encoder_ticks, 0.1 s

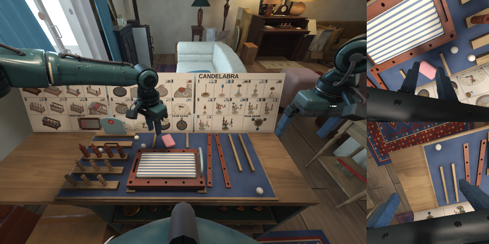R joints 130 67 -123 112 -75 89 -139, 401 -331 265, 0 0 -100, 2 100 0, 110. L joints 107 23 -117 86 108 -71 18, 508 108 172, 0 0 -100, 62 78 0, 30. Torso joints 481. Base. Head 0 41. Camera 113 0 556, 75 0 -66, 0 -100 0
3527,2816,648,3324,1193,3063,471,110,3260,2313,713,3024,3274,1238,2248,30,481,0,0,2048,2047,2518

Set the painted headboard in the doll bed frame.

3526,2816,647,3324,1192,3062,470,110,3247,2359,717,2982,3265,1217,2062,30,481,0,0,2048,2046,2517
